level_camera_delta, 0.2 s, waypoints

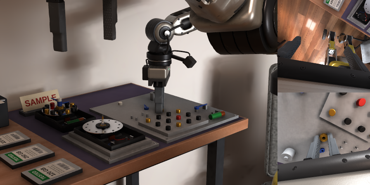R 54 394 1190, 0 100 0, -17 0 -99, 20. L -85 124 733, 0 100 0, 57 0 82, 110. Base. Camera 1266, 0 28 96, 100 1 0

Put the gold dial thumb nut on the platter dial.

R499495499500500500494 B500500500
